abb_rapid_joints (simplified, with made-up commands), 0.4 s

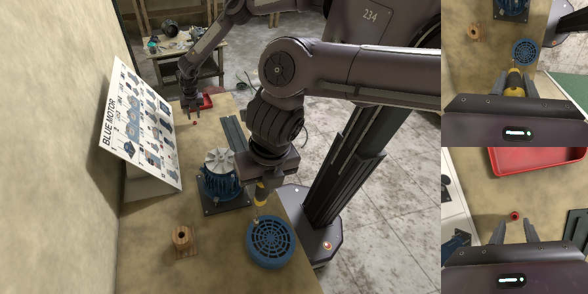R joints 72 43 -124 53 -44 14 21, 511 -430 51, 1 0 -100, -100 1 -1, 36. L joints 128 51 -125 114 -76 20 59, 442 241 387, -1 -2 -100, -100 0 1, 33. Torso joints 910. Base. Camera 577 473 821, -14 -65 -75, -97 25 -3
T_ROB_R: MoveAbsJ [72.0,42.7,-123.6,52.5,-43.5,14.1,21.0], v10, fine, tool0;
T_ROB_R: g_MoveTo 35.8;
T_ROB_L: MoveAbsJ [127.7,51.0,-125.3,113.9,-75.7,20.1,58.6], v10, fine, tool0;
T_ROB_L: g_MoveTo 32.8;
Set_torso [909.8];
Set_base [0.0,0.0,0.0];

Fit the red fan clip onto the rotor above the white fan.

T_ROB_R: MoveAbsJ [66.3,37.8,-123.3,43.7,-40.5,16.9,20.5], v100, fine, tool0;
T_ROB_L: MoveAbsJ [127.8,51.0,-125.2,114.0,-75.8,20.1,58.6], v10, fine, tool0;
T_ROB_L: g_MoveTo 0.0;
